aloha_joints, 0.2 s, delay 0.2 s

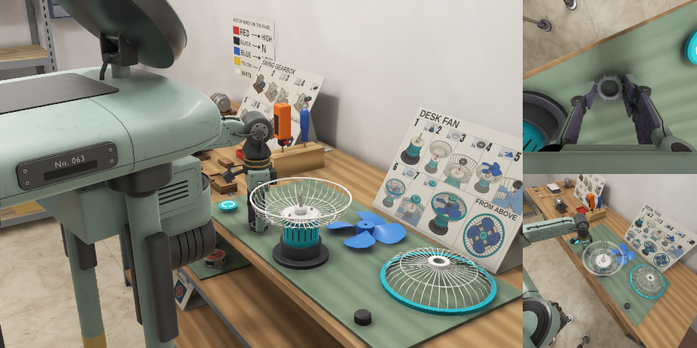R joints -90 98 84 115 -100 -92 5, 600 228 35, 0 0 -100, 52 85 0, 44. Torso joints 591. Base. Camera -253 -829 704, 59 72 -37, 77 -64 -2
[-1.565, 1.708, 1.468, 2.014, -1.740, -1.606, 0.089, 0.37, 0.591, 0.000, 0.000, 0.000]

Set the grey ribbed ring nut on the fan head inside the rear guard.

[-1.573, 1.753, 1.404, 1.968, -1.804, -1.653, -0.024, 0.28, 0.591, 0.000, 0.000, 0.000]
